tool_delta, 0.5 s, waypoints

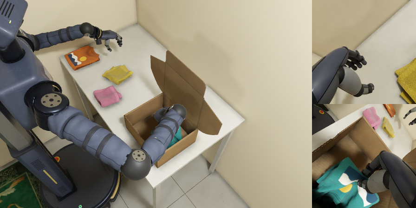R 34 1031 613, 17 99 -1, -69 13 72, 1, tips 14 35 125, 19 50 125, 4 51 125, -13 47 122, -28 48 109. L -250 1030 1172, 15 98 9, -85 17 -50, 50, tips 15 -14 125, 21 -79 125, 4 -79 125, -13 -80 122, -28 -82 109. Base. Camera 1933, 0 81 59, 100 0 0

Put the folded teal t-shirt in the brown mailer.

R498552543508501499499t503524491i501487495m501494497r500500499 L500500500500500500501t500500500i500499500m500500500r500500500l500500500 B500500500
